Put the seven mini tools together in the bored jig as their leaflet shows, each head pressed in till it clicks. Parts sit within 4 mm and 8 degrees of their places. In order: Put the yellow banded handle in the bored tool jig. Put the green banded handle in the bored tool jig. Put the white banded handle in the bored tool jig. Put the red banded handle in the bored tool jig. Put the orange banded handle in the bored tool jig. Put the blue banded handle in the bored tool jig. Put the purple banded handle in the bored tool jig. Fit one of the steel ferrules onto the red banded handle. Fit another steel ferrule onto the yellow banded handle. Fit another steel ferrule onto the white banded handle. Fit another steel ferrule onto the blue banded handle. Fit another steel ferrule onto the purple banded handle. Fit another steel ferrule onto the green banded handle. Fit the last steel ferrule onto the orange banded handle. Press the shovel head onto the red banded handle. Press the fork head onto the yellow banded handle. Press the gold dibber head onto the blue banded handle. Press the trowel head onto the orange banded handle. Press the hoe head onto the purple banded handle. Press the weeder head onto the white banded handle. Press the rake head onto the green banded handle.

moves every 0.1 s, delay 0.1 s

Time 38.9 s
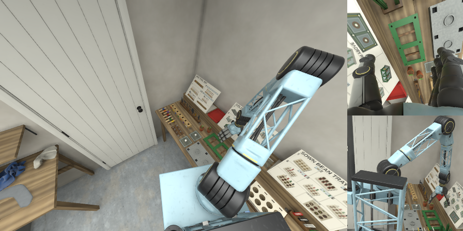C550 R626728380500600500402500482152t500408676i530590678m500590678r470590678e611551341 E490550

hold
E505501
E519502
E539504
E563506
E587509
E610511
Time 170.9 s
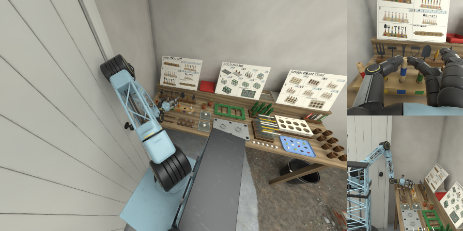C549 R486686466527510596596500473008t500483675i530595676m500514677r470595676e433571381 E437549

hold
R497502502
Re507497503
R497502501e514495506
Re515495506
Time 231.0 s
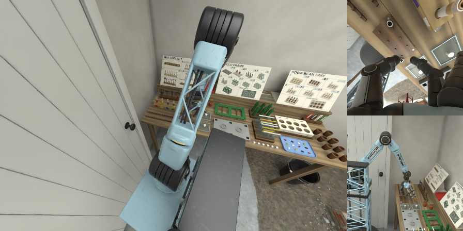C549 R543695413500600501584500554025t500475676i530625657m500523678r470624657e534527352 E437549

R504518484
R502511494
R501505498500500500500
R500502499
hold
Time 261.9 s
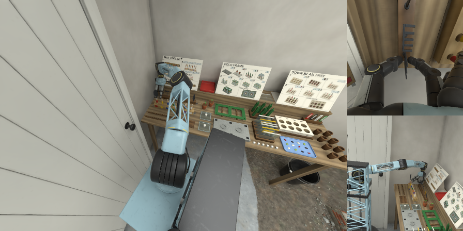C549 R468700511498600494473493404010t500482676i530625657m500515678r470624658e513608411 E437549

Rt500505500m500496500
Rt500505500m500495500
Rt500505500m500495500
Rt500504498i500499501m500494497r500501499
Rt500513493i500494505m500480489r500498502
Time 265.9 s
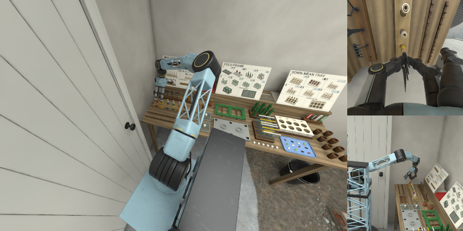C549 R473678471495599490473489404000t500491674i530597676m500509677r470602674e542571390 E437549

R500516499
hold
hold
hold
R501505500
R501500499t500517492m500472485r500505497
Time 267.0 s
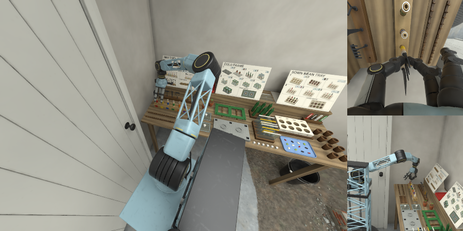C549 R473679470495599489473489404000t500489674i530597676m500512678r470601674e543573391 E437549

Rt500496500i500505497m500502499r500501500
Rt500491501i500513493m500507500r500509495
Rt500488501i500517490m500509500r500514491
Rt500492502i500516490m500506501r500517487
R500499500t500496501i500511491m500502501r500512491
R500492500i500509492r500507495
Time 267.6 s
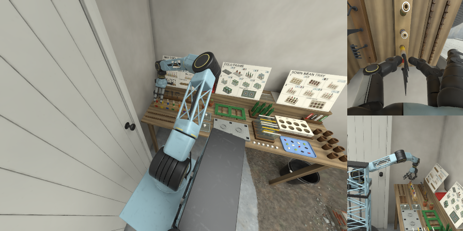C549 R473680470495599489473489404017t500479675i530613667m500519677r470613667e542573391 E437549

R500484500i500508493r500505496
R500475500r500506495
R500470500t500498500m500502500r500505495e500489493
R501469500t500496500m500505500e501489493
R505472501t500496500r500503497
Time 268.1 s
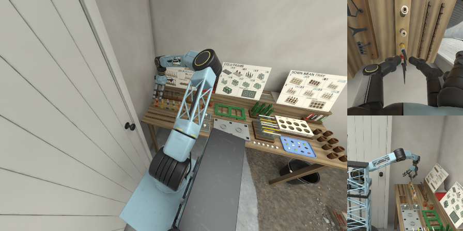C549 R473670470495599490473489404018t500478676i530624658m500520678r470622659e542568388 E437549

R518479505m500503500
R534487510
R551496515501500499500
R560503518r500505496e523510494
R563510518501500499500e525515495
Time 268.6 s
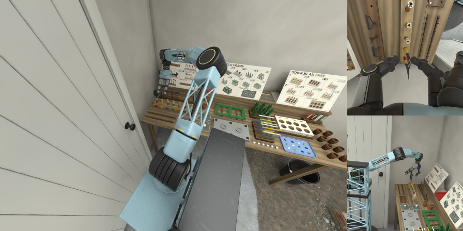C549 R487660475496599490473489404027t500474676i530624657m500524678r470622660e547566384 E437549

R564515518r500503498e522516497
R562520518502500499500e521518498
R560524518e519520500
R557531517502500498500e518524502
R552536516
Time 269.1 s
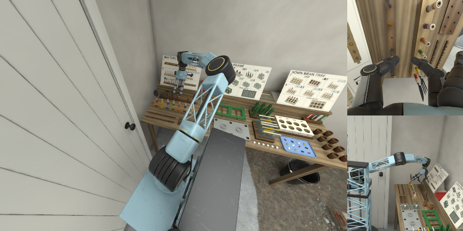C549 R520669484496600492474491404027t500474676i530624657m500524678r470624657e559575383 E437549

R541542512
R529542508502501499500
R514532504
R505519501
R500509500
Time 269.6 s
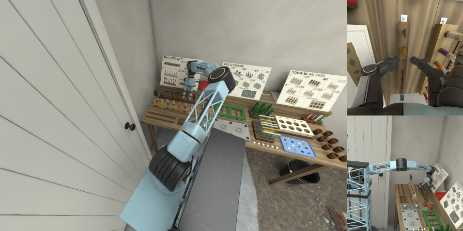C549 R540689490497600493473493404027t500474676i530624657m500524678r470624658e565589385 E437549

R499505499
R500502500
R500501500
hold
hold
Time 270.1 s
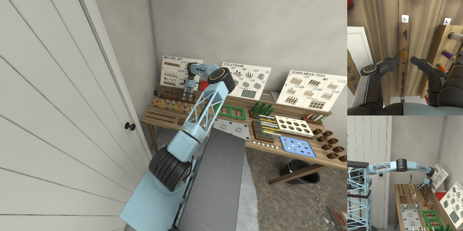C549 R540692490498600494473494404027t500474676i530624657m500524678r470624658e565590386 E437549

hold
R499505500e502505500
R499511500e502508501
R500515500e501509502
R500515500e500508503
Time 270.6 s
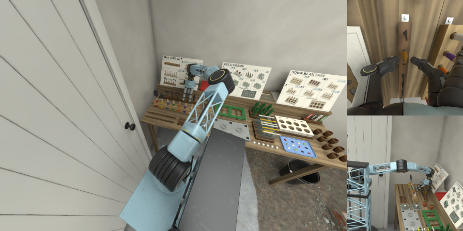C549 R540695490498600494473494404027t500474676i530624657m500524678r470624658e565591386 E437549

R500513499e501507502
R500510499t500501500m500498500
R500506499t500505500m500495500
R499503500m500495500
Rt500505500m500495500
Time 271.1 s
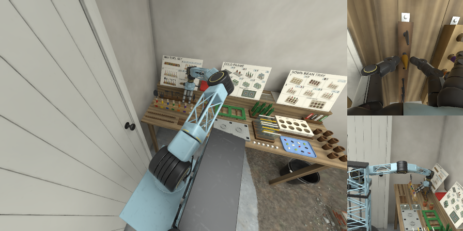C549 R540700490498600494473494404022t500476676i530624657m500521678r470624658e566594387 E437549

Rt500505500m500495500
R500500500t500505500m500495500
Rt500503499m500493498r500501499
Rt500512494i500495504m500478490r500498502
Rt500521489i500493506m500465481r500494505
Rt500525488i500492506m500462479r500491507
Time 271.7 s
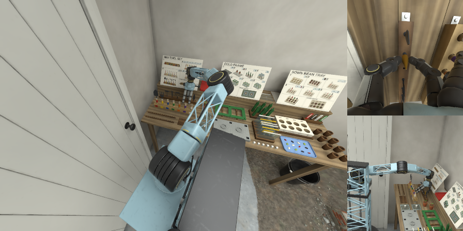C549 R540701490498600494473494404013t500481676i530623658m500517678r470623659e566595387 E437549

Ri500492506r500491507
R500498500i500492506r500492506
R500493500i500492505r500492505
R500487499i500492505r500492505
R500481499i500492505r500493504
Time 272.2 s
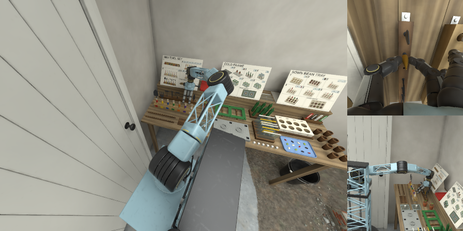C549 R540700490498600494473494404011t500482675i530611668m500516678r470610668e565594387 E437549

R498476499i500492505r500493504
R488469495i500492504r500494503e498481494
R476465489i500493504m500462479r500495503e496475492
R463465483i500494503r500496502e493470491
R452468479e490470492
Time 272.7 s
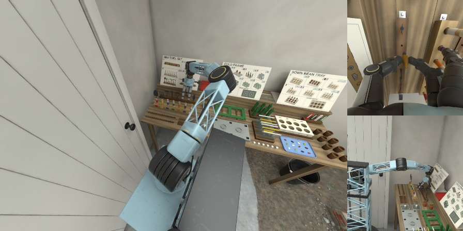C549 R535686488498600495473494404011t500482675i530599674m500516678r470600674e564585384 E437549

R447473477e487471493
R445477475r500498501e485473495
R443480475e484476496
R444482475e483479498
R449485477e483483499
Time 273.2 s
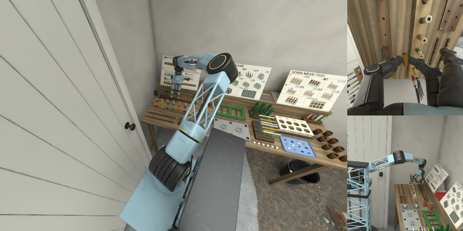C549 R507672476498600495473495404011t500482675i530595676m500516678r470597676e558569380 E437549

R457489480e485487500
R471493487
R483496493
R492498497
R496499498
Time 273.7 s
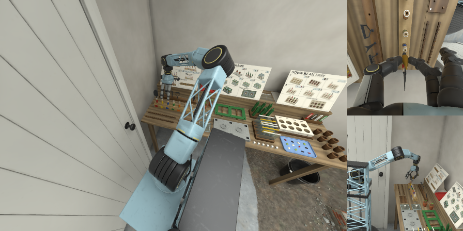C549 R488667467498600495473495404011t500482675i530595676m500516678r470596676e551562379 E437549

hold
hold
hold
R499511499499500502500
R498521499498500503500
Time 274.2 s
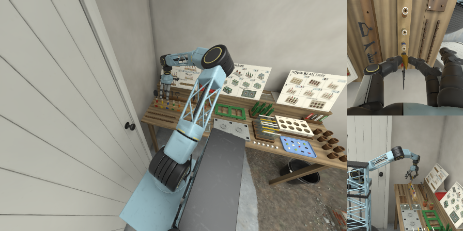C549 R487667467498600494473494404011t500482675i530595676m500516678r470596676e550562380 E437549

R499520499
R499511500
R500506499
R500507500
R501509500
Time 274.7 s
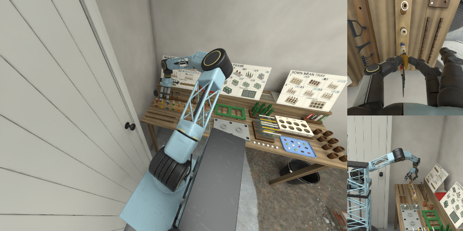C549 R486674466495600493473492404011t500482675i530595676m500516677r470596676e552566382 E437549

R500513499
R501518499e504510504
R501522500
R501527500
R500524499
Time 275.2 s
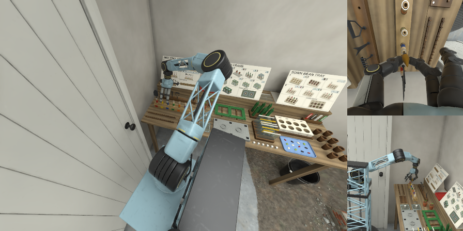C549 R486679467495600493473492404000t500489672i530595676m500505673r470596676e552568383 E437549

R499507499t500518492m500473485r500499500
Rt500493504i500530481m500508505r500528481
Rt500497504m500504505
Rt500499503m500502504r500523484
Rt500502501m500498501
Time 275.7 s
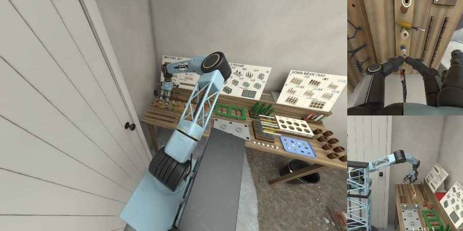C549 R486683466495600492473491404001t500485675i530620661m500510678r470620661e552571384 E437549

Rt500504500m500497500
Rt500505500
Rt500509496i500498502m500486493r500498502
Rt500514494i500493506m500477489r500493506
Rt500509496m500484493r500491508
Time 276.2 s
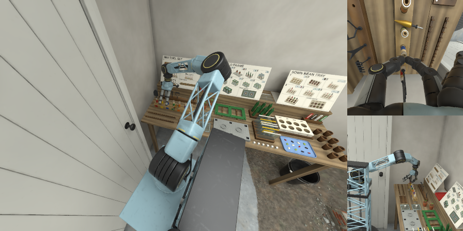C549 R486683466495600493473492404000t500489676i530623658m500507678r470624658e552570384 E437549

R500497500500504500500t500505497i500496503m500490495r500495504
R500493499500509499500t500495499i500502498m500503498r500502498
R500488499499518499500t500487500i500506495m500514500r500505496
R500483499499527498500t500487501i500506495m500516501
R502480498499535497500t500490501m500512502e489477490
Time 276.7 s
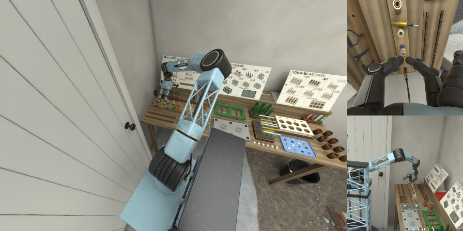C549 R486679466495600493454491411008t500482675i530622659m500514677r470618663e551567383 E437549

R503479497499540497500r500505495
R505481496498543498500i500501499m500501500
R505482496498543498500r500504496
R505484495499543498500e486476487
R506485494499542498500t500501500m500499500e487478487
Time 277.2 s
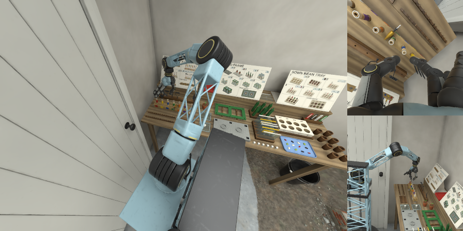C549 R488669464495600495405494469023t500475676i530624657m500522678r470621661e543553377 E437549

R507487493498542498500e486479487
R508489493498543498500r500505496e485479487
R509491492498543498500e486480487
R510493491498543498500r500503497e486482487
R510497491498543499500
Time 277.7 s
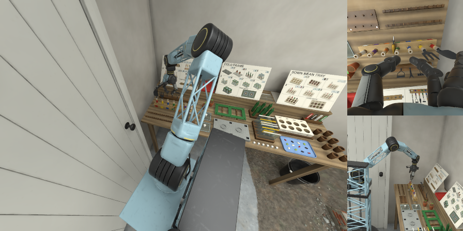C549 R493663461495600496412498547022t500476676i530625657m500521678r470625657e536542369 E437549

R511501491499542499500
R510505491499542499500
R509507492499543499500
R508509493498543499500e487493497
R507511494498542499500e488496499
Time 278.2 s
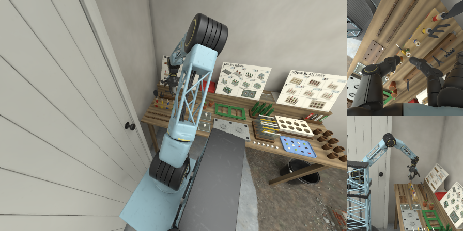C549 R498665456495600498474501597022t500476676i530625657m500521678r470625657e527534364 E437549

R506512495498542499500e485496500
R504513495499543499500e484496501
R504513496499543499500e484497502
R504514496499543499500e484499503
R503515497499542500500
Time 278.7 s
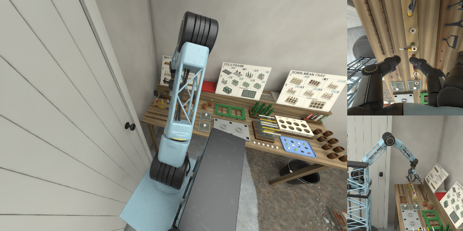C549 R501672454495600499552503585022t500476676i530625657m500521678r470625657e519532364 E437549

R502515497499542500500
R503516498499543500500
R502517498499543500500
R502518498499542500500e484505508
R501519498499542500500e485506509
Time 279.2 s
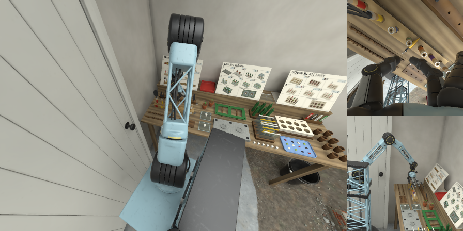C549 R502681453495600501598505521022t500476676i530625657m500521678r470625656e510533367 E437549

R501520499499538500500
R500519499499533500500
R500515499499524500500
R501510499500515500500
R501505500500508500500
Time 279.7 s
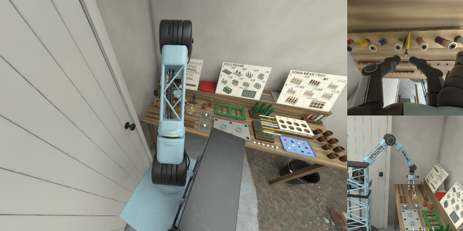C549 R503690452495600502592505462022t500476676i530625657m500521678r470625656e503536372 E437549

R500502500500503500500
R500501500500502500500
hold
hold
hold
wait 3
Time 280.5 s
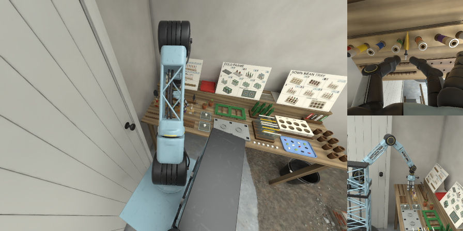C549 R503691452495600502590505456022t500476676i530625657m500521678r470625656e501537373 E437549

R501500500
hold
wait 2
R500506500499501499500
R501514501497503498500
R500521502496503498500
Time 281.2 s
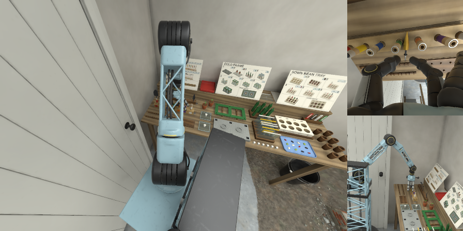C549 R503692452495600502589505456022t500476676i530625657m500521678r470625656e501537374 E437549

R500524501496503498500
R501519500e498513512
R500513500t500502500m500498500e502507507
R500507500t500505500m500494500
R500504500
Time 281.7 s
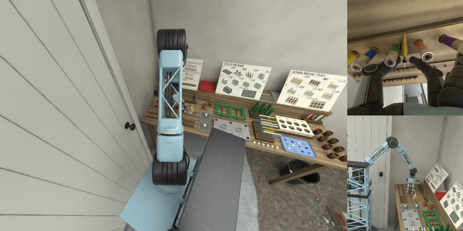C549 R503702453498600497588500452021t500477676i530625657m500521678r470625656e499545381 E437549

Rt500505500m500494500
Rt500505500m500494500
Rt500505500m500494500
Rt500505500m500494500
Rt500505500m500495500
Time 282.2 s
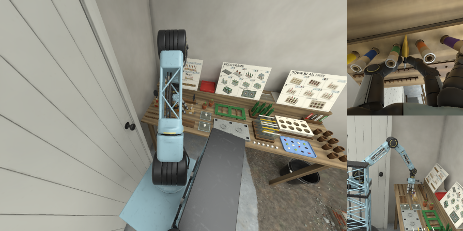C549 R503703453498600498588501452007t500481676i530625657m500512679r470625656e499545381 E437549

Rt500506500
hold
Rt500504498i500499501m500493497r500498502
Rt500507496i500494505m500486493r500493506
Rt500510495i500493506m500482491r500493506
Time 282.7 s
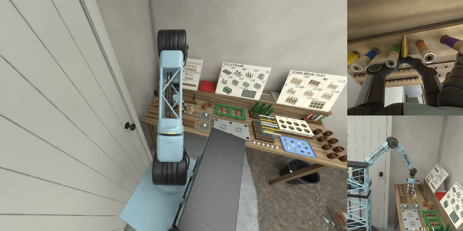C549 R503702453497600498588501452001t500484677i530624657m500509679r470625657e499545381 E437549

R501503498i500492506m500484492r500492506
R500501497t500507498i500492506m500491496r500492506
R500499495t500504499i500492506m500494498r500492506
R499499495t500505498i500493505r500492505
R499499496t500504499i500497502m500495498r500497502
